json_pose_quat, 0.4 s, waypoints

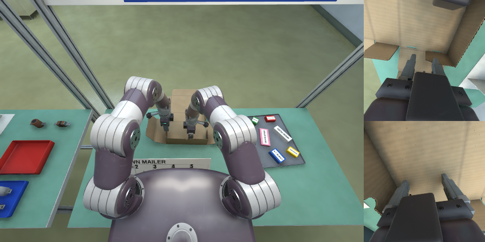R 461 -55 15, 0 0 -100, 100 -2 0, 86. L 471 95 83, -2 1 -100, -100 2 2, 44. Base. Head 0 58. Camera 6 0 885, 53 0 -85, 0 -100 0
{"right": {"position": [0.461, -0.055, 0.015], "rotation": [0.000, 0.714, 0.700, 0.000], "gripper": 0.086}, "left": {"position": [0.471, 0.095, 0.083], "rotation": [0.005, 0.699, -0.715, -0.010], "gripper": 0.044}, "base": [0.000, 0.000, 0.000], "head": [0.001, 1.013]}

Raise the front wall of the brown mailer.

{"right": {"position": [0.462, -0.034, 0.025], "rotation": [0.000, 0.712, 0.702, 0.001], "gripper": 0.070}, "left": {"position": [0.472, 0.095, 0.076], "rotation": [0.006, 0.699, -0.715, -0.009]}, "head": [0.001, 1.011]}
